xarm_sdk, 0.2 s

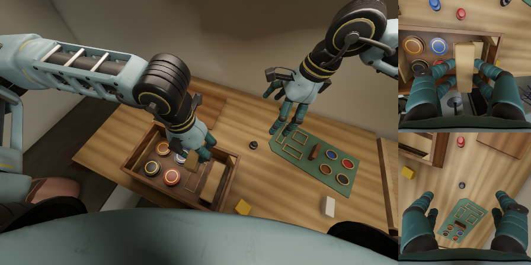R 403 -188 1004, 0 13 -99, 100 0 0, 109, tips 18 -63 131, 19 63 131, -19 63 131, -19 -62 131. L 280 27 975, -2 -19 -98, -28 -94 19, 27, tips 19 22 130, 19 -22 131, -19 -22 130, -19 22 130. Base. Camera 120 4 1351, 50 4 -87, 8 -100 0
right.set_servo_cartesian([403.2, -188.0, 1003.6, -179.9, -7.8, 90.0])
right.set_gripper_position(830)
right.move_thumb(18.4, -62.6, 130.8)
right.move_index(18.6, 62.6, 130.8)
right.move_middle(-18.6, 62.6, 131.2)
right.move_ring(-18.6, -61.9, 131.2)
left.set_servo_cartesian([280.4, 27.0, 974.5, 169.3, -2.1, -16.1])
left.set_gripper_position(207)
left.move_thumb(18.5, 21.7, 130.5)
left.move_index(18.6, -21.7, 130.7)
left.move_middle(-18.6, -21.8, 130.5)
left.move_ring(-18.6, 21.7, 130.4)
base.move(0.0, 0.0, 0.0)

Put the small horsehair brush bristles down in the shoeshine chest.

right.set_servo_cartesian([403.2, -208.2, 997.0, -180.0, -0.7, 90.0])
right.move_thumb(18.4, -62.8, 130.8)
right.move_index(18.6, 62.7, 130.7)
right.move_middle(-18.6, 62.3, 131.3)
right.move_ring(-18.6, -62.2, 131.1)
left.set_servo_cartesian([259.8, 30.5, 956.4, 174.8, 0.0, -19.3])
left.set_gripper_position(95)
left.move_thumb(18.5, 15.1, 128.6)
left.move_index(18.6, -11.3, 127.4)
left.move_middle(-18.6, -11.5, 127.3)
left.move_ring(-18.6, 11.6, 127.3)
base.move(-0.2, -0.1, 0.0)
